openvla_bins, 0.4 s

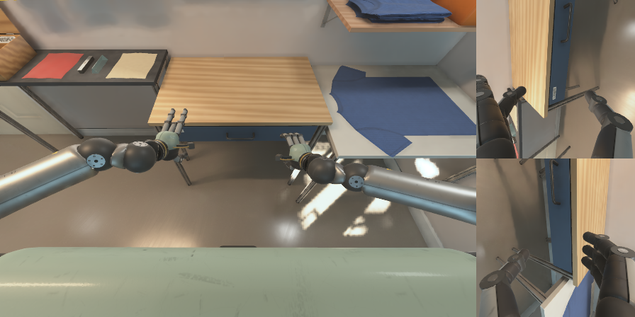R 197 -37 721, -17 -30 94, -1 -95 -31, 87, tips 0 -53 145, 23 51 147, 0 52 147, -23 51 147. L -203 -69 662, 18 -28 94, 0 96 29, 96, tips 0 58 145, 23 -102 129, 0 -56 147, -23 -103 129. Base. Head 0 57. Camera 1450, 0 -54 -84

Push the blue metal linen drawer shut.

132 123 115 126 128 128 194 128 125 128 128 130 128 128 130 128 128 130 128 127 130 129 130 128 128 213 128 130 128 128 128 128 128 125 128 128 128 128 128 128 128 128 128
